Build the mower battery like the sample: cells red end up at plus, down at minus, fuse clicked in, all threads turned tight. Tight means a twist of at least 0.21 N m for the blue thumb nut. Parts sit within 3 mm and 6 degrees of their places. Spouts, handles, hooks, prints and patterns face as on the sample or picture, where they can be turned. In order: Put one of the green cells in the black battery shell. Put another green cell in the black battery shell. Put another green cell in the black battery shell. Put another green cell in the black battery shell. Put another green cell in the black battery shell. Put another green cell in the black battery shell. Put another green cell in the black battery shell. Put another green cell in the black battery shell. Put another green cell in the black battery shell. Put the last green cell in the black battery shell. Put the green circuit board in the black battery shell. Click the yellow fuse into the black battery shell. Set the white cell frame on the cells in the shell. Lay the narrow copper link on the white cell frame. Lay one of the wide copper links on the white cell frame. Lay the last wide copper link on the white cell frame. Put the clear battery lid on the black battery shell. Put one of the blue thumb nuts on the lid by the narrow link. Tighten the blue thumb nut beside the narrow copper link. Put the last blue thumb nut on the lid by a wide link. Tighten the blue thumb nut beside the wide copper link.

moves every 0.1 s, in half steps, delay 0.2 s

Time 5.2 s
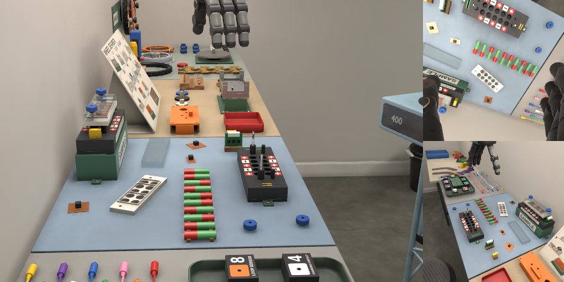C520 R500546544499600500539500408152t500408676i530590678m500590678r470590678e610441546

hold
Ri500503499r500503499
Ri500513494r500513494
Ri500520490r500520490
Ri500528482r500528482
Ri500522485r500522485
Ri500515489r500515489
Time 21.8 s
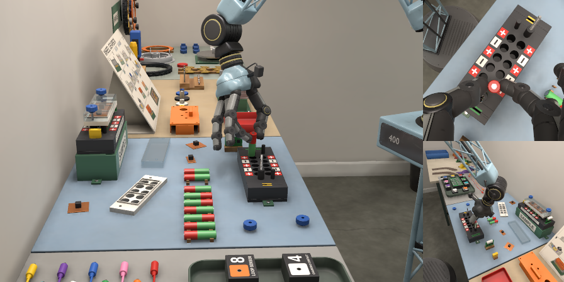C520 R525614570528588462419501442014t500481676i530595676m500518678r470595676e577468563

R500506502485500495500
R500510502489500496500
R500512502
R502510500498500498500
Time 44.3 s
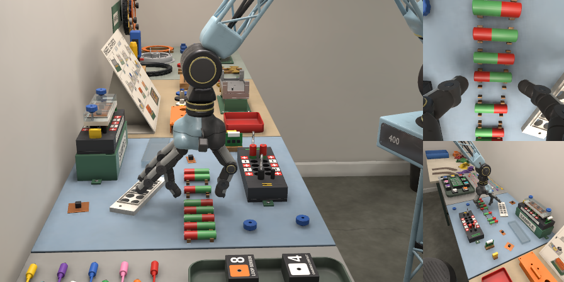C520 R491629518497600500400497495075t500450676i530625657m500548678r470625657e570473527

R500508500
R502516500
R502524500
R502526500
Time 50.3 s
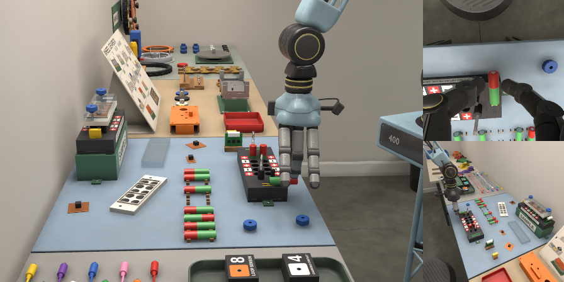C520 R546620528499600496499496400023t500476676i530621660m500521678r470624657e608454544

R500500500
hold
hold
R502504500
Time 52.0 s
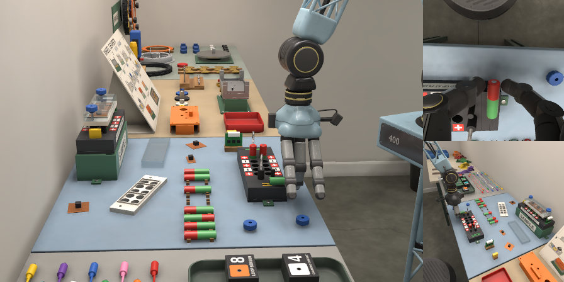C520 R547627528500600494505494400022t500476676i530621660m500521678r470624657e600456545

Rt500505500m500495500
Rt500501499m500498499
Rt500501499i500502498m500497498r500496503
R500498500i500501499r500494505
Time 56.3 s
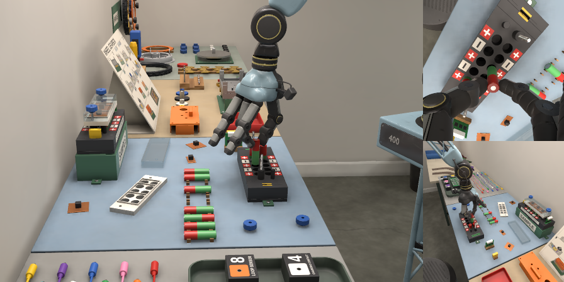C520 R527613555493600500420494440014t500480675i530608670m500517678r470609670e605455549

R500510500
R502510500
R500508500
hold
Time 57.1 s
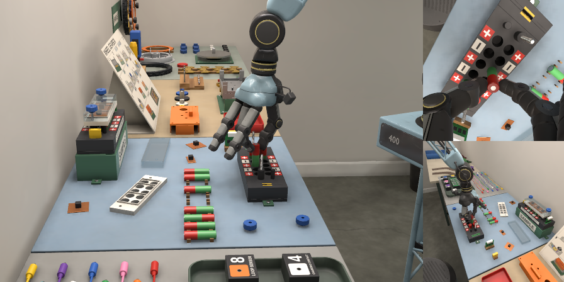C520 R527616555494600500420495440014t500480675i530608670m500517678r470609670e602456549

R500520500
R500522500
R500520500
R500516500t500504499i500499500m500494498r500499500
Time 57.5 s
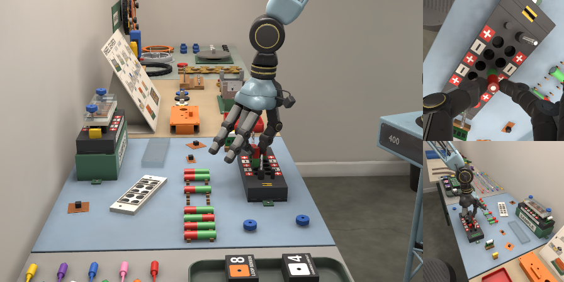C520 R527619555494600500420495440014t500480675i530608670m500517678r470609670e600456549

Rt500501499i500499500m500498499r500499500
Rt500499500i500501500m500501500r500501500
Rr500500501
Rt500499500i500505497m500501500r500498502
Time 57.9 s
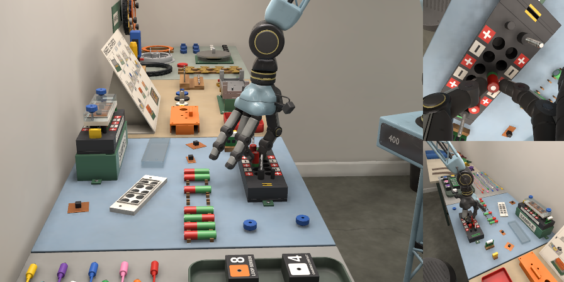C520 R527621555494600500420495440015t500479676i530604673m500517678r470607671e597457550

R500500500t500499500m500501500r500499501
R500498500t500498500r500501500
R500484500
R498470498500502500500t500499500i500501500m500501500r500502498
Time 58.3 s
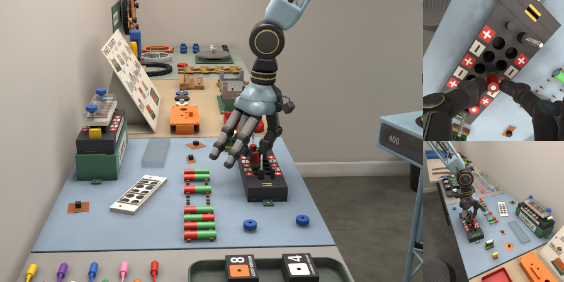C520 R527621555494600500420495440018t500478676i530609670m500519678r470607671e597457550

R488468491500506500500i500508494r500508494
R469476482500514500500t500499500i500512491m500502500r500507495
R437484467500526498500t500496500i500510492m500506500r500516488
R413486452499538496500t500492500i500506495m500509500r500512490
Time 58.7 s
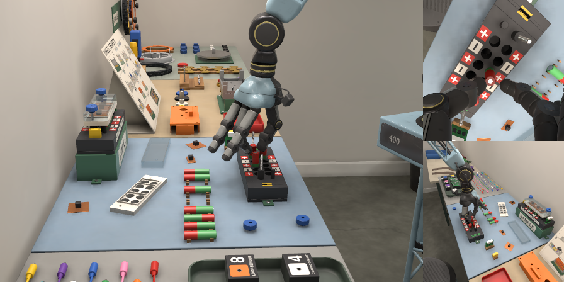C520 R525616554493600500418494443020t500477676i530611668m500520678r470608670e601456549

R394500442499544496500t500489500i500505496m500511500r500507494
R390516439498546498500t500488500m500512500r500506494
R399540443498546498500t500488500m500512500
R413556452498542498500t500488500i500505495m500512500
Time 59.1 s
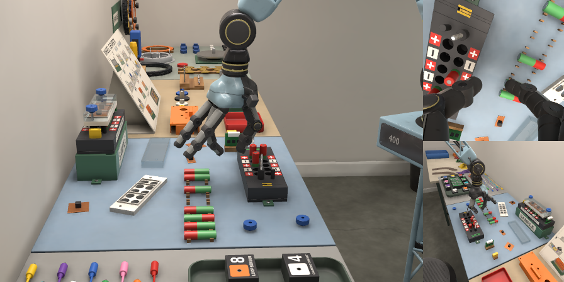C520 R507615545496600501406496466037t500469676i530618663m500529678r470620661e591460544

R439560467498532500500t500487500i500504496m500512500r500502498
R463552480499522502500t500489500i500504496m500510500
R486534493498512502500r500501500
R497518497
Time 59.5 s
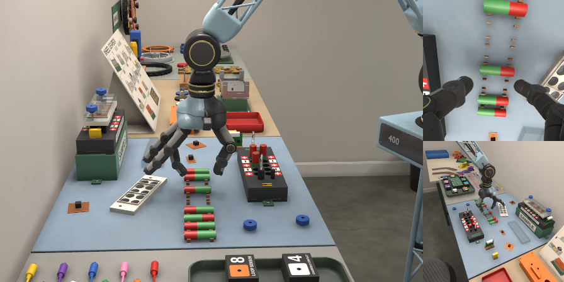C520 R492625536498600500400498492065t500456676i530620661m500543678r470624657e573470537

hold
hold
R500500502
hold
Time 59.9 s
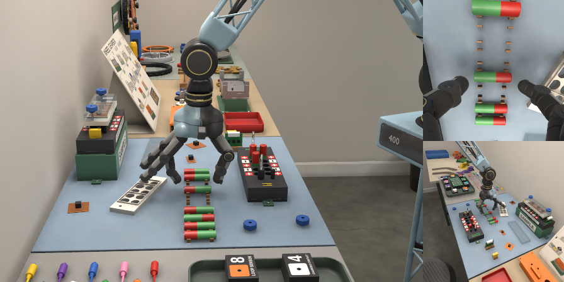C520 R491629535497600500400497495074t500450676i530621660m500548678r470625657e569473536

hold
R500506500500500498500
R500514500502502498500i500505496
R500524500502502498500
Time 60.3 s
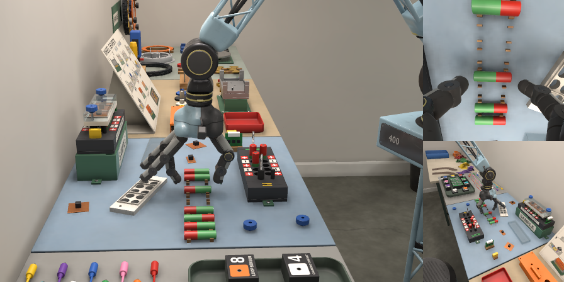C520 R491629535497600500400497495074t500450676i530621660m500548678r470625657e569472536

R500528498500502498500
R500524500i500501499
R500516500t500502500m500498500
R502508500t500505500m500495500
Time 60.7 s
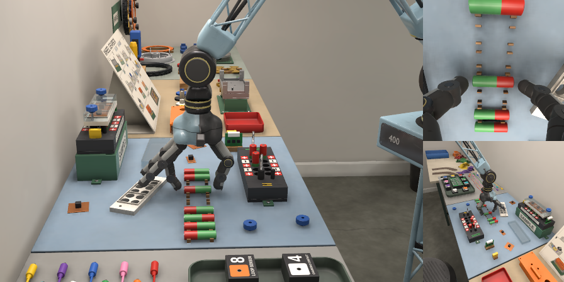C520 R491633535499600500400499497074t500450676i530625657m500548678r470625657e566475535

hold
Rt500505500m500495500
R500500500t500505500m500495500
Rt500505500m500495500
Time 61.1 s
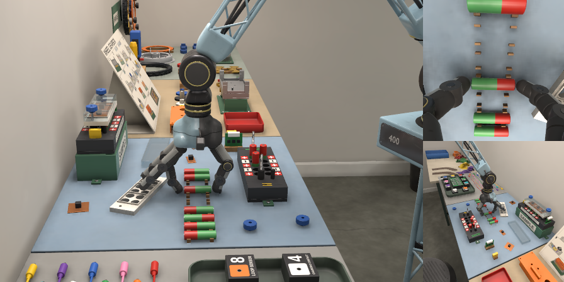C520 R491635535499600500400499497068t500454676i530625657m500544678r470625657e565476535

Rt500505500m500495500
Rt500502499i500499501m500497499
R500500500t500503499i500495504m500493498r500496503
R500492500i500493506r500493506
R502480500t500504499i500493506m500493499r500492506
R512458497i500492506r500492506
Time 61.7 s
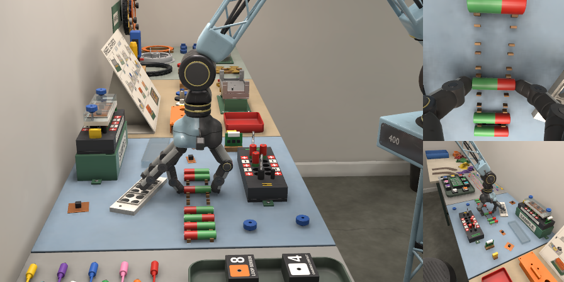C520 R491635535499600500400499497062t500456676i530624658m500541678r470624658e565476535

R525440494t500505500i500492506r500492506
R546428487r500492505
R564430483500498502500i500494504r500493505
R585448478
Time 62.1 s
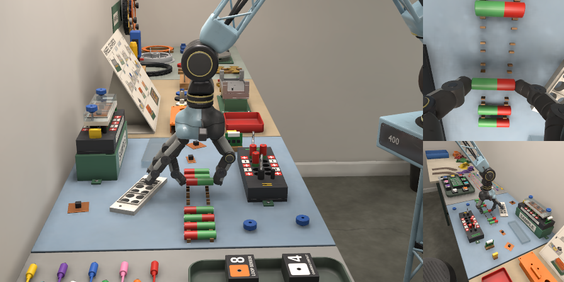C520 R493628535499600500400499497061t500456675i530614666m500541678r470614665e570472536

R599472475r500496502
R597504474i500497502
R583526477500500500500
R558538485
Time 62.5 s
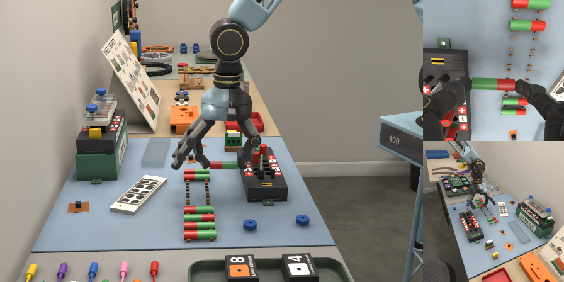C520 R509617531497600500400497496061t500457676i530609669m500541678r470607670e588462535

R535538492
R516528496
R505516497t500503500m500495500
Rt500501500m500498500
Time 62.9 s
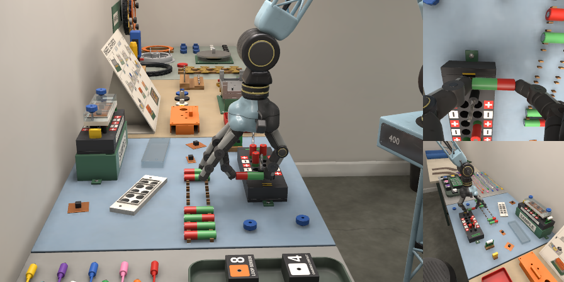C520 R521623527496600500400496496061t500457676i530607671m500541678r470605671e591460534

R500502500t500499500m500500499
Rm500500499
Rt500498500m500501500
Rt500498500
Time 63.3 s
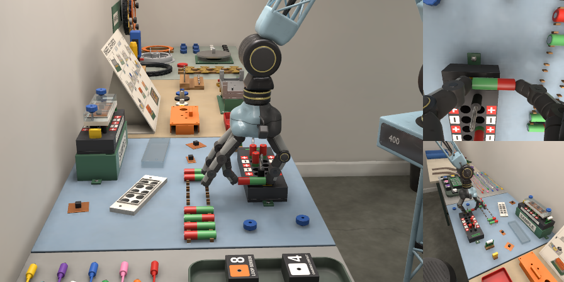C520 R522625527497600500400497496062t500456676i530607671m500542678r470605671e590461533

Rt500495500m500503500
Rt500495500
Rt500495500m500502500
Rt500495500
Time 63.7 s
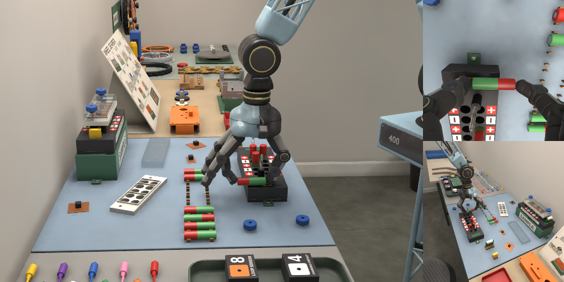C520 R522625527497600500400497496065t500455676i530607671m500544678r470605671e590461533

R500498500
R500488500
R500474500t500499500i500504497r500504497
R500452500t500502500i500511492r500511493
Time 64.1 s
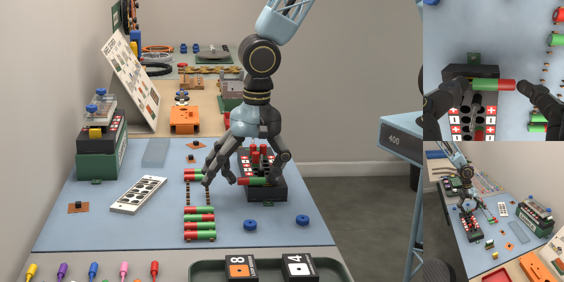C520 R522625527497600500400497496072t500451676i530607671m500546678r470605671e590461533

R500440500500498500500i500514490r500515490
R498438500500492500500i500513490r500514491
R498446500500480500500i500509492m500498500r500510492
R494464501500458500500t500505500m500495500
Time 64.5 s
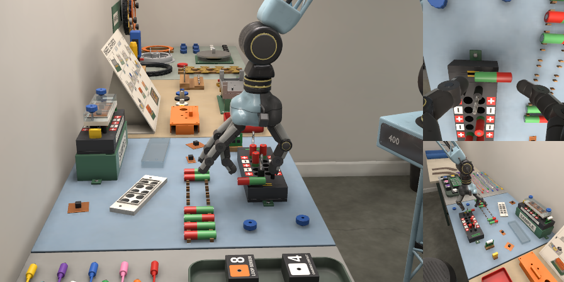C520 R522617527497600500400497495072t500451676i530615665m500546678r470614665e597458535

R492482500500438500500t500508500m500492500
R488494501502426500500t500511500m500489500
R487498499502424500500t500512500m500488500
R490498500500422500500t500512500m500488500
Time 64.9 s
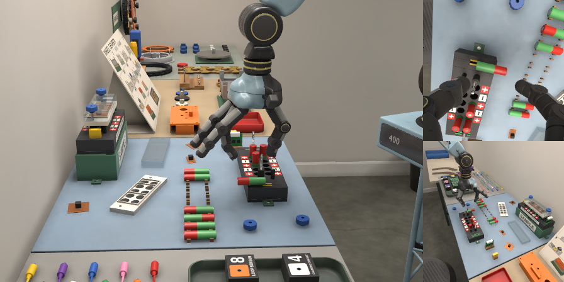C520 R521609527496600499405496469064t500454676i530624657m500542678r470624657e602456538

R490498500500420498500t500512500m500488500
R488496501500420500500t500512500m500494500
R487496499500422500500t500505500m500495500
R490496500500422500500t500505500m500496500
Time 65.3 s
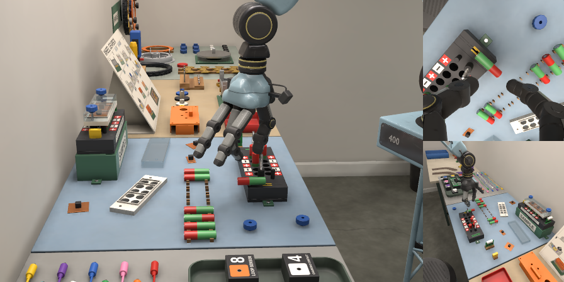C520 R519609527498600498435497424038t500467676i530624657m500528678r470624657e600456540

R490498500498424500500t500502499i500500501m500496499r500499501
R490498500496438501500t500504499i500497503m500494498r500495505
R492498502494456499500t500502500i500500501m500499500r500501500
R496498501496476499500t500502500i500498502m500497500r500499501
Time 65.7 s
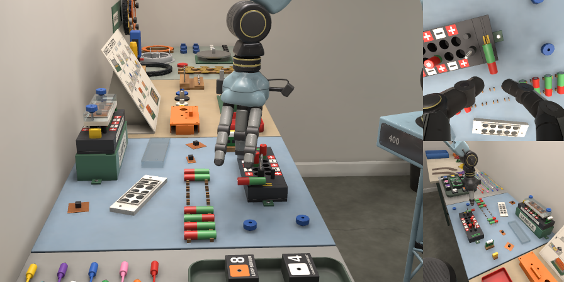C520 R517608527499600497484497401025t500474676i530625656m500522678r470624657e598457543

Rt500500501i500502499m500502501r500502498
Rr500502498
Rr500504496
hold
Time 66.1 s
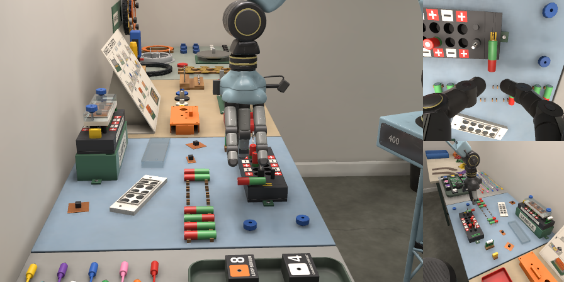C520 R516607527500600494505494400020t500476676i530624658m500520677r470621660e597457546

R500506500r500504496
R500518500
R500534500r500503497
R500548500
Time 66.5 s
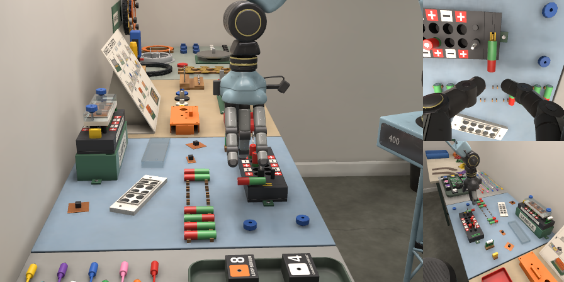C520 R516608527500600494504494400022t500476676i530623658m500521678r470622660e597457546

R500554500
R498556500
R500550500r500503497
R500542500
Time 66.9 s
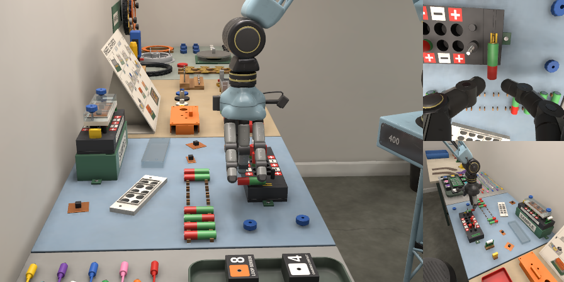C520 R516618527500600494504494400022t500476676i530623658m500521678r470621661e590460546

R500530500
R500520500r500503497
R500512500
Rr500503497
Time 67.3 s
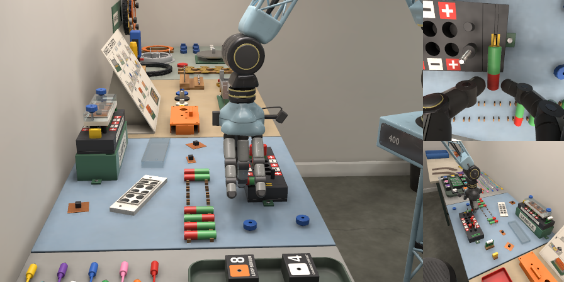C520 R516626527500600494504494400022t500476676i530623658m500521678r470620662e583463546

Rr500503497
Rt500502500m500499501r500506494
Rt500506500m500496501
Rm500495500
Rt500506500m500494500
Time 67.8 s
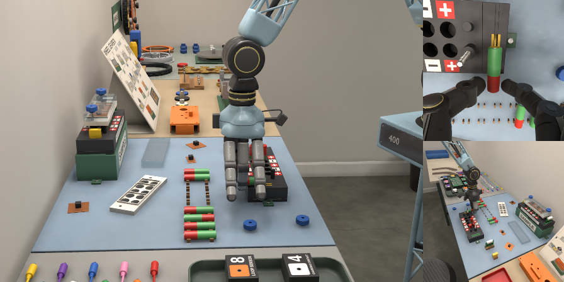C520 R516627527500600494504494400022t500477676i530623658m500521678r470618663e582464546

Rt500501499m500498499
Rt500502499i500499500m500496498r500504496
Ri500498501r500503497
R500496500i500498502r500502498
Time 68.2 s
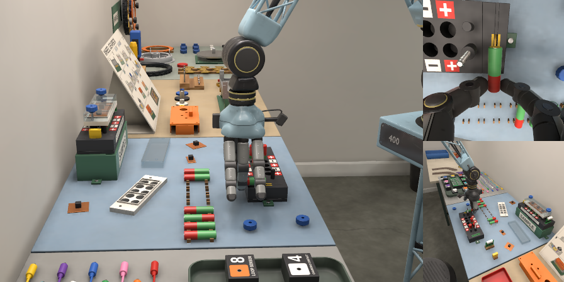C520 R516627527500600494504494400015t500480676i530623658m500519679r470619662e582464546

R500490500m500497499
R502480500
R504472499
R504466501502500498500i500500499r500504497
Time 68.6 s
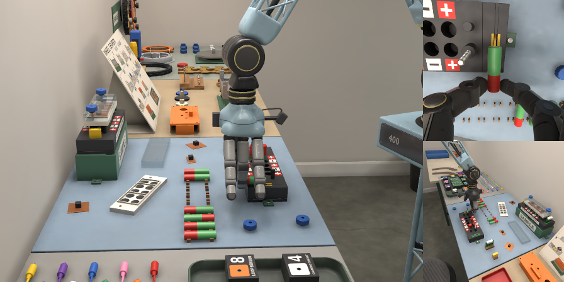C520 R516625527500600494504494400015t500480676i530619662m500518678r470616664e583464546

R504462501500500492500
R504458501501500485500
R506456501501500479500
R504458501500498475500
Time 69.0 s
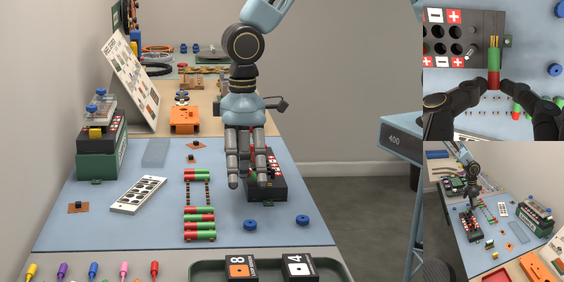C520 R517618527503600495504495400015t500480676i530616664m500518678r470619662e588461546

R504462499500500475500
R502472502501500479500
R504482499500500484500
R502492500
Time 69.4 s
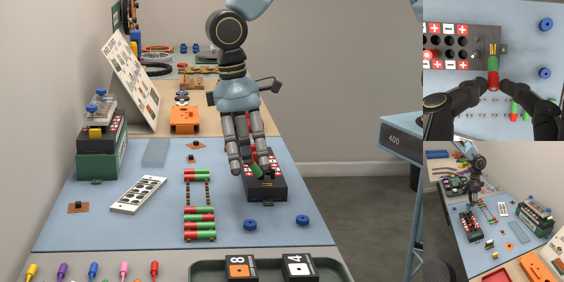C520 R518610527518598495504495400015t500480676i530615665m500518678r470620661e587461546

hold
hold
hold
hold
